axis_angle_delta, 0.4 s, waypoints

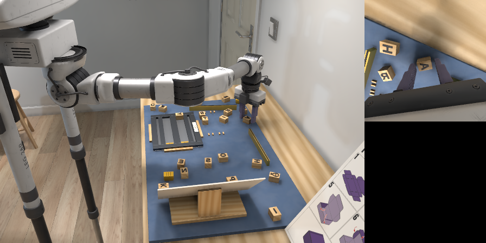R 782 308 37, -1 0 -100, 81 -59 -1, 43. Base. Camera 744 -839 677, -16 85 -50, 98 18 -3

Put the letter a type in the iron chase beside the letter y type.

position: 0.0 0.0 0.0; rotation: 0.35 0.51 0.78 0.3; gripper: 2.4
base: 0.0 0.0 0.0
